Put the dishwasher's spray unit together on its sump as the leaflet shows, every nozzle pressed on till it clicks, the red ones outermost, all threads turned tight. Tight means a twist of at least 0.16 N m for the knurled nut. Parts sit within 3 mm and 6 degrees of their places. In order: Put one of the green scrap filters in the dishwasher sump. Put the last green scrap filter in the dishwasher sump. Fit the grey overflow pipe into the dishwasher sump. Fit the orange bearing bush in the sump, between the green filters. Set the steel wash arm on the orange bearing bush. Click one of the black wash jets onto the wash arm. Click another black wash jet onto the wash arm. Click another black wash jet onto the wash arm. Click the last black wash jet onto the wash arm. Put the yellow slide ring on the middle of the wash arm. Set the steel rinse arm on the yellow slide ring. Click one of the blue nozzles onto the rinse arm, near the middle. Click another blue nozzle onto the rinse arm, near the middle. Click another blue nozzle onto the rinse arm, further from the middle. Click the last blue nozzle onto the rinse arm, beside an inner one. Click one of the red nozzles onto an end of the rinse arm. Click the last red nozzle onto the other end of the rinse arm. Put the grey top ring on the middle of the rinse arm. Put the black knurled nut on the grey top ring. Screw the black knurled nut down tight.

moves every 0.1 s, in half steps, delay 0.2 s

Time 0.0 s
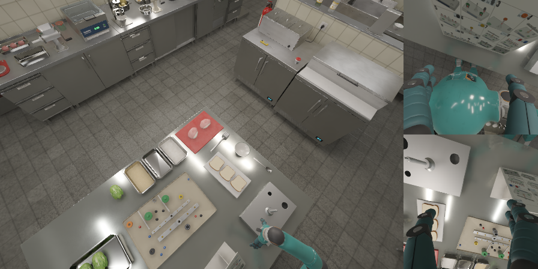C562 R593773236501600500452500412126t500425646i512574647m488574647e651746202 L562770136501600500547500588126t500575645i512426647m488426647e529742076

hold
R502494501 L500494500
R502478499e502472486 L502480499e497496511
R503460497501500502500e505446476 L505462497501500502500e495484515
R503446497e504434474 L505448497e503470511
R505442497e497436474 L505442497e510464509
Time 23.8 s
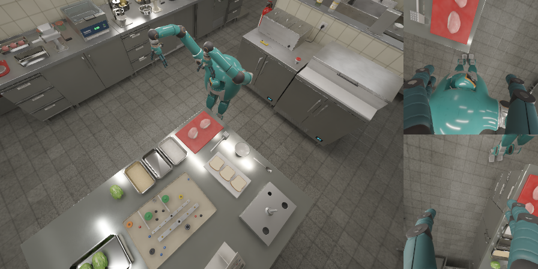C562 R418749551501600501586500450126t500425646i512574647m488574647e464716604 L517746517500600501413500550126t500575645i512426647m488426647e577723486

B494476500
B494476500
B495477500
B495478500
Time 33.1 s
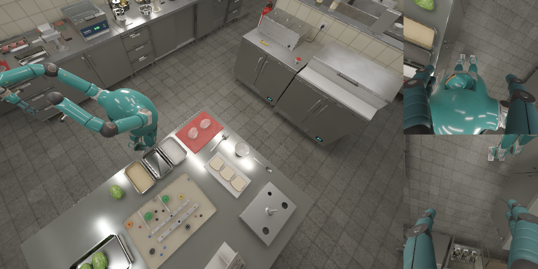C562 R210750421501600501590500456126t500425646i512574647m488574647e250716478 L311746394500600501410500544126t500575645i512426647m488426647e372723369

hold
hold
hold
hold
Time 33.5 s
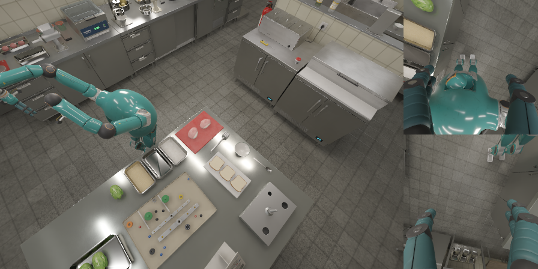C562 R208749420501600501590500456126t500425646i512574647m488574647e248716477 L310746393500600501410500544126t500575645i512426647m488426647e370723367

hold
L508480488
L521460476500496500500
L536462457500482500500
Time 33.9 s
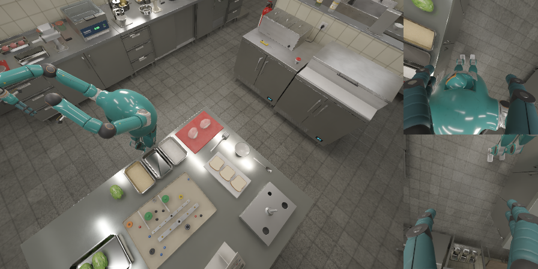C562 R208749420500600501590500456126t500425646i512574647m488574647e248716477 L310746393500600501410500544126t500575645i512426647m488426647e370723367

L546474440500470500500e564468503
L551486431500464500500e575470503
L555492432498464499500e576472507
L556498435498464499500e575478509
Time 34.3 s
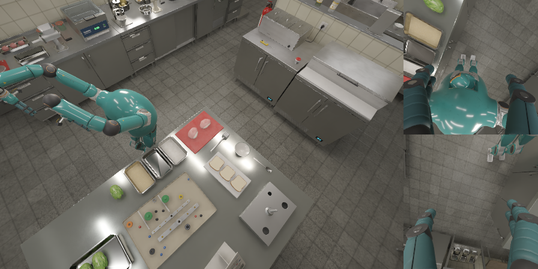C562 R208749420500600501590500456126t500425646i512574647m488574647e248716477 L317739384500600501405500532126t500575645i512426647m488426647e380716369

L558502435500464500500e567488502
L562504437500462500500
L562506437500462500500
L564510437498464499500
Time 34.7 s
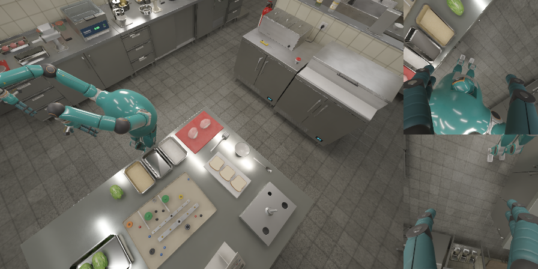C562 R208749420501600501590500456126t500425646i512574647m488574647e248717477 L329738369500600501400500505126t500575645i512426647m488426647e396712370

L565510440498464499500
L566510443501462498500
L566510444501462498500e554514497
L568512445498464499500e551512499
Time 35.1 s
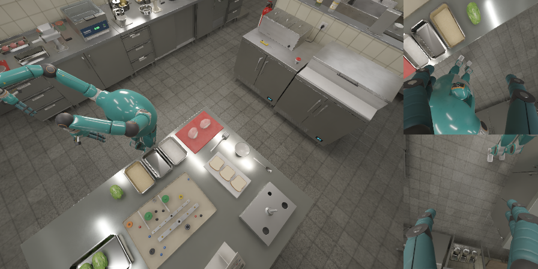C562 R208749420501600501590500456126t500425646i512574647m488574647e248716477 L343740356499600500403500478126t500575645i512426647m488426647e409715367

L569512448498464499500e552514501
L570514450500464500500
L572514451500464500500
L574516451500462500500
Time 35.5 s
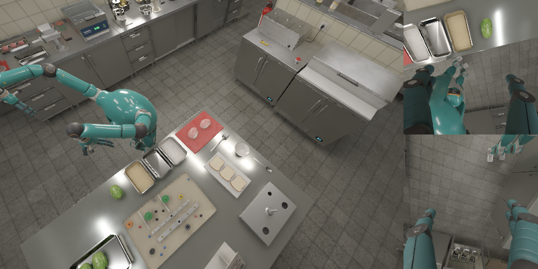C562 R209749420500600501590500456126t500425646i512574647m488574647e248716477 L358743344500600501413500452126t500575645i512426647m488426647e420718366

L575516454498462499500
L574514458498464499500
L576516458501464498500
L577518461501464498500
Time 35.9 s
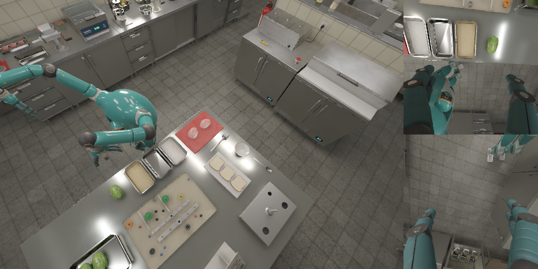C562 R208749420500600501590500456126t500425646i512574647m488574647e248716477 L374746334499600500429500429126t500575645i512426647m488426647e431723366

L576518463498462499500
L578518463498462499500
L580518464500464500500
L579520468500464500500
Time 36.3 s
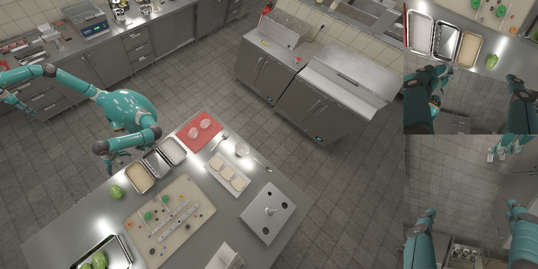C562 R208749420500600501590500456126t500425646i512574647m488574647e248716477 L390750325500600500451500413126t500575645i512426647m488426647e440727368

L580520470500464500500
L579522472500464500500
L581522473498462499500
L582524476499462497500
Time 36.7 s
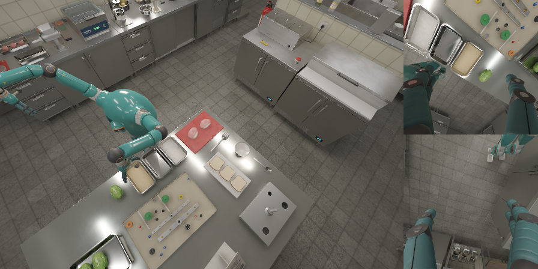C562 R208749420500600501590500456126t500425646i512574647m488574647e248716477 L408754318500600501477501403126t500575645i512426647m488426647e447730371

L582524477500464500500
L581524479500464500500
L582526482500462500500
L582528484501464498500
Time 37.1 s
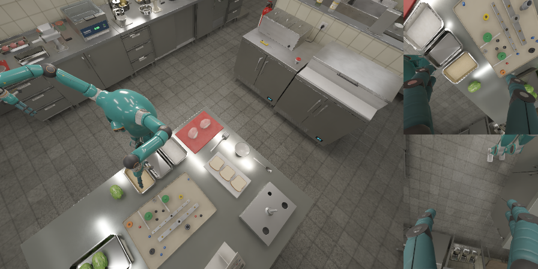C562 R208749420500600501590500456126t500425646i512574647m488574647e248716477 L426759313499600500505500400126t500575645i512426647m488426647e453735373

L581530486501464498500
L580530489498464499500
L582532490498462499500
L581536492500462500500
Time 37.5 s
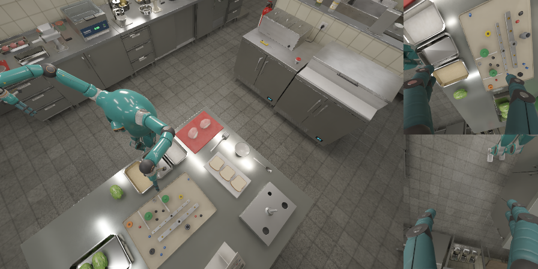C562 R209749420500600501590500456126t500425646i512574647m488574647e248716477 L442765309500600501529501404126t500575645i512426647m488426647e457740374

L578540495500464500500
L575544496500466500500
L568548498501468498500
L551550499499478497500
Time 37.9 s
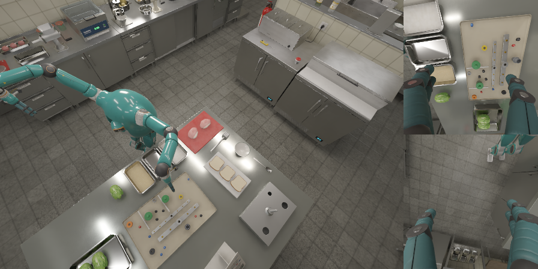C562 R209749420500600501590500456126t500425646i512574647m488574647e248716477 L459772308499600500554501416126t500575645i512426647m488426647e461744376

L532546498
L515528501500498500500
hold
hold
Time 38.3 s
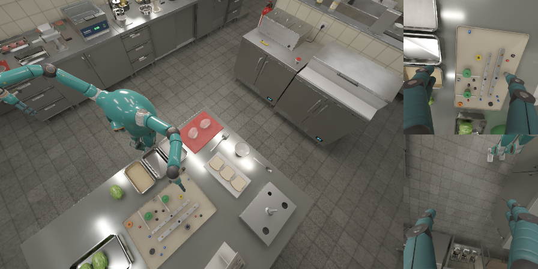C562 R209749420500600501590500456126t500425646i512574647m488574647e248716477 L473784307500600500570500428126t500575645i512426647m488426647e464748378

L500500500
L499500497t500496500i500504500m500504500
L487502487t500488500i500512500m500512500
L474508478t500488500i500512500m500512500
L462534468t500490500i500511500m500511500
